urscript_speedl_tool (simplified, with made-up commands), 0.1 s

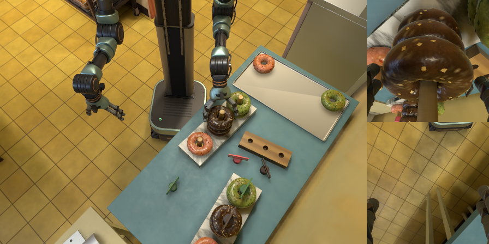R -368 1006 530, 0 100 0, 99 0 -10, 126, tips 0 -75 146, 12 74 147, -12 74 147. L 136 1049 539, 7 85 -53, 99 -1 13, 125, tips 0 72 145, 12 -71 147, -12 -71 147. Base. Camera 1190, -3 90 44, 100 3 0

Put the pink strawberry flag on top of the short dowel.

right: speedl(in_tool([0.000, 0.000, 0.000, 0.00, 0.00, 0.00]), a=5)
right: rq_move(0)
right: set_thumb([0.000, 0.000, 0.000])
right: set_index([0.000, 0.000, 0.000])
right: set_middle([0.000, 0.000, 0.000])
left: speedl(in_tool([-0.014, 0.003, -0.076, 0.00, 0.00, 0.00]), a=5)
left: rq_move(2)
left: set_thumb([0.000, 0.000, 0.000])
left: set_index([0.000, 0.000, 0.000])
left: set_middle([0.000, 0.000, 0.000])
set_base([0.000, 0.000, 0.00])
